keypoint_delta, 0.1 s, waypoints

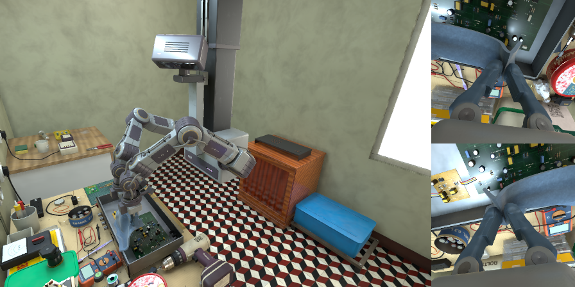R -356 604 748, 0 100 0, 63 1 -78, 4. L -286 603 660, 0 100 0, 62 0 -78, 3. Base. Camera 758, 2 38 93, 100 -4 0

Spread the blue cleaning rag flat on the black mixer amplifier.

R534546526497499502504499496 L535546526502500497495500503 B500500500
